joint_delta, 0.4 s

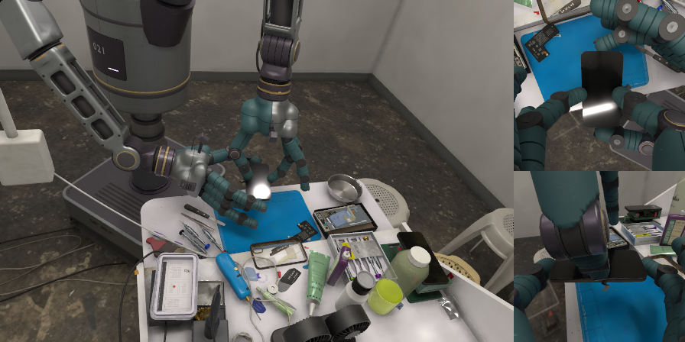R joints -22 109 21 72 69 44 -73, 247 629 89, -49 86 -16, 87 50 0, 137, tips 0 -86 232, 37 124 232, 0 79 234, -37 125 232. L joints 41 32 -33 133 123 17 -68, 237 641 121, 14 12 -98, 50 -86 -3, 41, tips 0 36 232, 37 -125 232, 0 -33 235, -37 -125 231. Torso joints 235. Camera 922 880 789, -69 -25 -67, -47 87 16

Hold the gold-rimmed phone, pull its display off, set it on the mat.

R499501499499499499500485t500530499i500500499m500453494r500500500 L504492504502491495505485t500486495m500523492r500500500
